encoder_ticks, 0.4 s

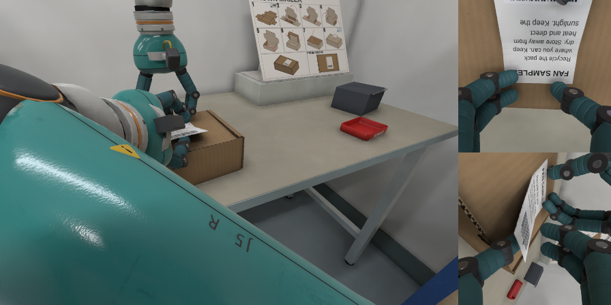R joints 37 -9 -51 94 -45 -89 44, 486 80 110, 90 -13 -41, 43 24 87, 17, tips 0 -20 146, 12 14 146, -12 14 146. L joints 89 36 -76 63 -92 83 163, 579 120 94, 1 0 -100, -46 89 -1, 33, tips 0 25 145, 12 -25 146, -12 -25 147. Torso joints 478. Base. Head 0 33. Camera 197 0 252, 84 0 -55, 0 -100 0
2474,1944,1472,3121,1534,1034,2543,17,0,-20,146,12,14,146,-12,14,146,3063,2455,1184,2762,1007,2990,3899,33,0,25,145,12,-25,146,-12,-25,147,478,0,0,2048,2048,2425

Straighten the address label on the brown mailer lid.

2429,1971,1432,3206,1514,992,2527,13,0,-15,144,12,14,146,-12,15,147,3060,2456,1183,2760,1004,2987,3897,37,0,27,146,12,-25,147,-12,-27,147,477,0,0,2048,2048,2425
